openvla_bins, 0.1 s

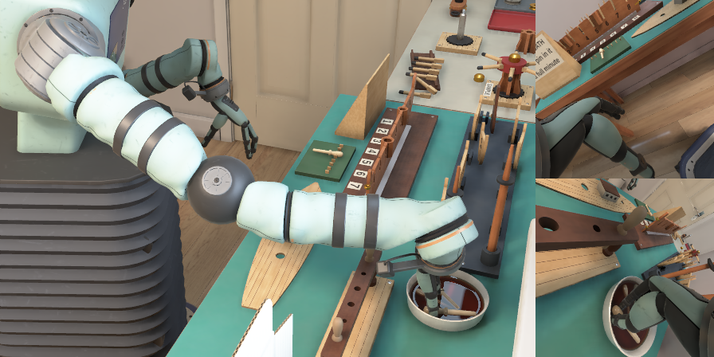R 244 190 1067, 16 92 36, 9 -37 92, 3, tips 13 28 105, 13 50 106, 6 36 58. L -87 -64 1540, -23 88 42, -97 -23 -3, 81, tips 13 10 103, 18 -89 104, 3 -90 105. Base. Camera 764, -1 -84 -54

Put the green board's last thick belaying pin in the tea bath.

128 128 128 128 128 128 17 128 128 128 128 128 128 128 128 129 128 128 128 128 128 128 255 128 128 128 128 128 128 128 128 128 128 128 128
